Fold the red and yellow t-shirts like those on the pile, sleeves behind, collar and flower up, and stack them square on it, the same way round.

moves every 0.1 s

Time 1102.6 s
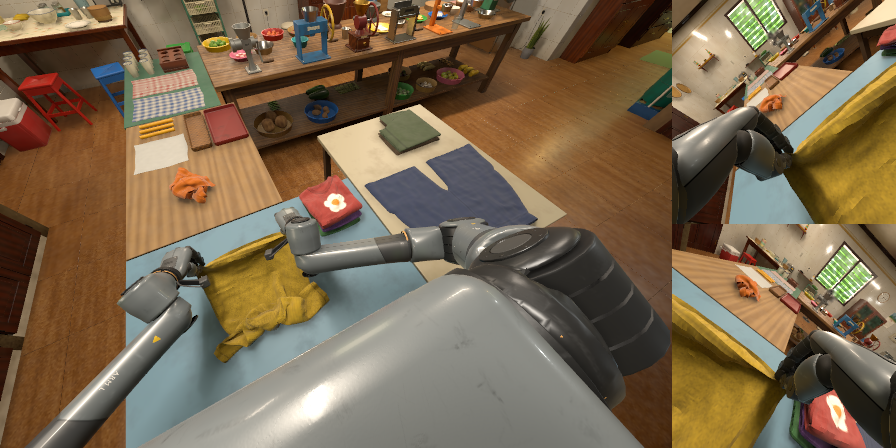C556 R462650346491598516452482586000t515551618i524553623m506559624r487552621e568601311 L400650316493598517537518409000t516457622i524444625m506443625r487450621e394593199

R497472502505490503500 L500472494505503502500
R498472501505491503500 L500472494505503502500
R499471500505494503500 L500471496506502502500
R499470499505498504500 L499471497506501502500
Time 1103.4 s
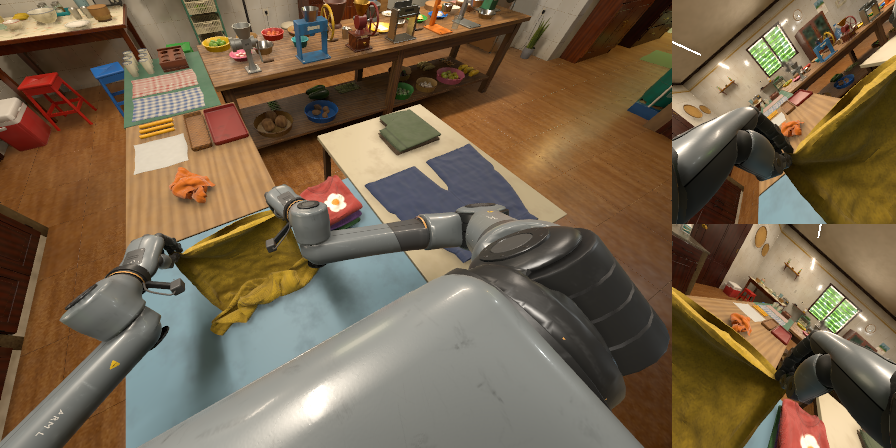C556 R460624346478593530446463575000t515551618i524553623m506559624r487552621e575594314 L399624314488593535531537413000t516457622i524444625m506443625r487450621e391583188

R499471498506500504500 L499471498506500503500
R499471498506500504500 L499471498507500503500
R500470499505500503500 L499471498507500502500e500492492
R500470499505500503500 L499471499506500502500e498490493
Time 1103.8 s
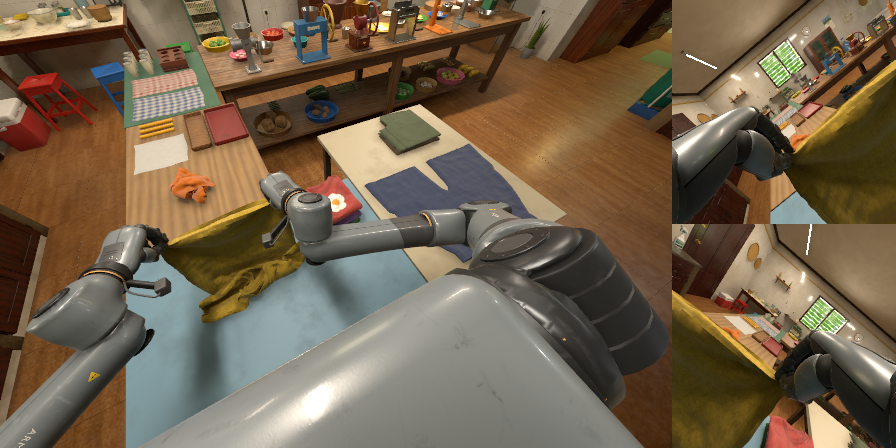C556 R460611346473589538448454572000t515551618i524553623m506559624r487552621e576593315 L399611313484588544530547417000t516457622i524444625m506443625r487450621e391580185

R499471498506500504500 L499471499506500502500e499492494
R499473499506500504500 L499473499506500502500e500495494
R499483499 L499484499504500502500e500497496
R500495499501500501500 L500494500e500500499
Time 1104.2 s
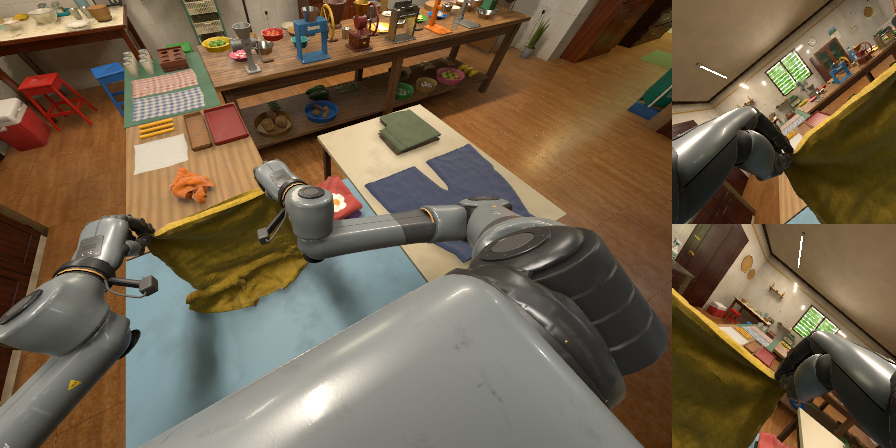C556 R459601345469585543450447569000t515551618i524553623m506559624r487552621e575592317 L398601313482585550528553420000t516457622i524444625m506443625r487450621e391577182

R500500500 L500499500
hold
hold
R500497500e500495501 L500497500e500497500
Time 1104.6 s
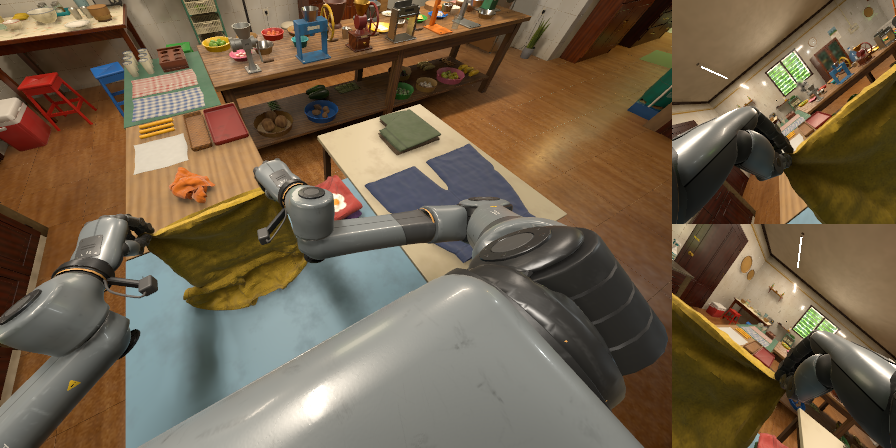C556 R460601345469585543450447569000t515551618i524553623m506559624r487552621e575592316 L398601313482585550528553420000t516457622i524444625m506443625r487450621e391578182

R500492500e500489501 L500492500e500491500
R500486500e500484500 L500485500e500485500
R501480500e500481500 L501480500e500481500
R501475500e499479501 L501475499e499478500
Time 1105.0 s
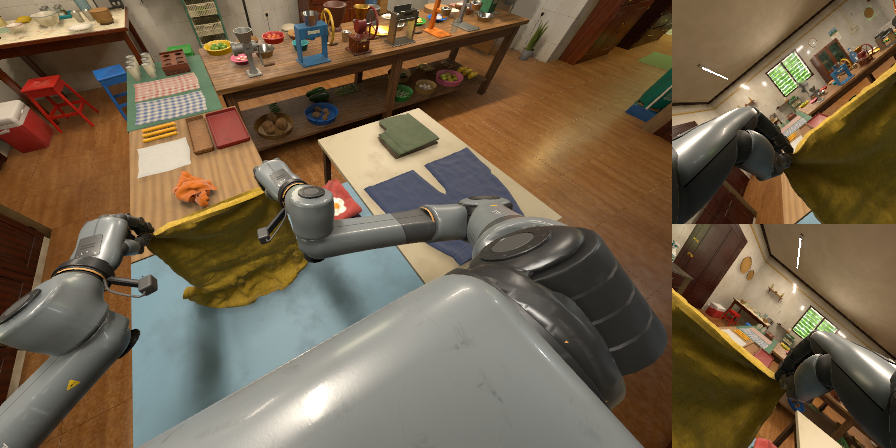C556 R460601346469585543450447569000t515551618i524553623m506559624r487552621e575593317 L398601313482585550528553420000t516457622i524444625m506443625r487450621e391578182

R500476500e499479501 L500476499e499478500
R500477499e499479501 L500478500e499478500
R500479499e500480500 L500479500e499479501
R500481500e500481500 L500481500e500481500
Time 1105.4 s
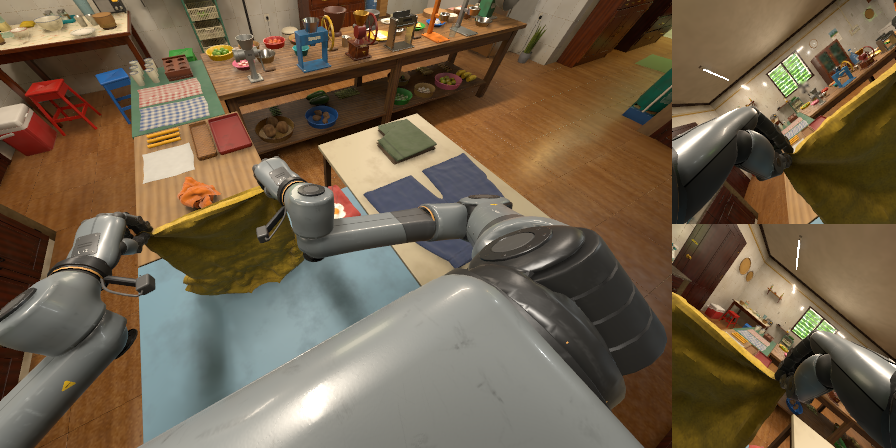C556 R460599345469585543450447569000t515551618i524553623m506559624r487552621e575592317 L398599313482585550528553420000t516457622i524444625m506443625r487450621e390577182

R500481500e500481500 L500481500e500481500
R500481500e500481500 L500482500e501482500
R500481500e500480500 L500481500e501481500
R500481500e500480500 L500480500e501480500
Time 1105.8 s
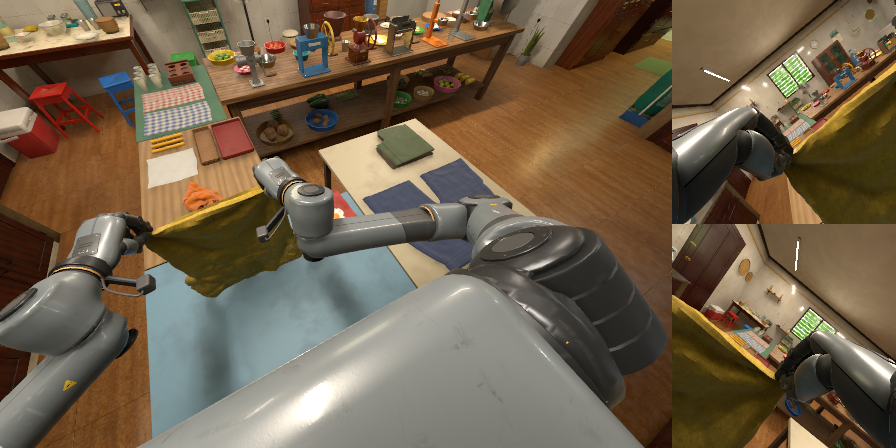C556 R460600346469585543450447569000t515551618i524553623m506559624r487552621e575592317 L398600313482585550528553420000t516457622i524444625m506443625r487450621e390578182

R500479500e500480500 L500479500e500480500
R500480500e500480500 L500480500e500481500
R500480500e500480500 L500480500e500480500
R501480500e500480500 L500480500e500480500
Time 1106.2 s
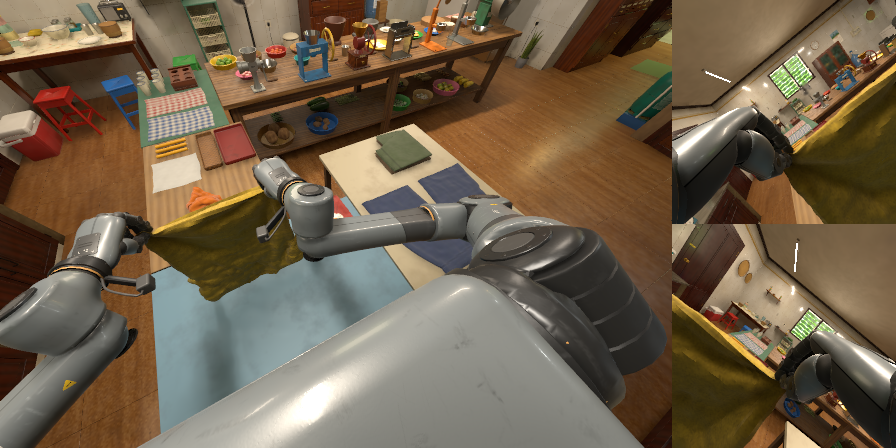C556 R459600346469585543450447569000t515551618i524553623m506559624r487552621e575592317 L398600313482585550528553420000t516457622i524444625m506443625r487450621e390578182

R501481500e500481500 L500481499e500481500
R500484500e500482499 L500483499e501483500
R500489499e501483498 L500489500e503486500
R500495499 L500496500
